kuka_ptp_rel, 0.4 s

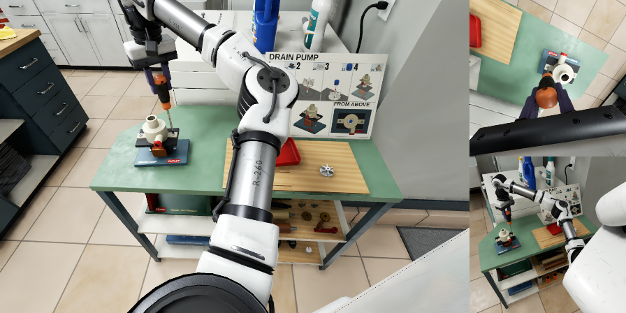R joints 43 105 -77 70 -80 107 -160, 829 -65 267, -1 1 -100, -18 98 1, 31. Torso joints 601. Base. Head -24 48. Camera 242 -32 591, 61 -27 -74, -40 -92 0

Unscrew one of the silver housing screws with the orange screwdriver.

PTP_REL {A1 0.52, A2 1.05, A3 -0.53, A4 -0.58, A5 1.13, A6 -0.36, A7 17.86}
GRIP(21.6)
